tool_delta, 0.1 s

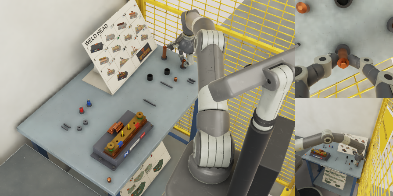R 193 1399 1475, -4 100 8, -42 -9 90, 12, tips 0 -20 175, 30 117 163, 0 15 177, -30 118 163. Camera 1446, 0 75 66, 100 0 0

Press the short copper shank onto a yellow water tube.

R501500483500500500488t500522490i500492505m500467483r500492506
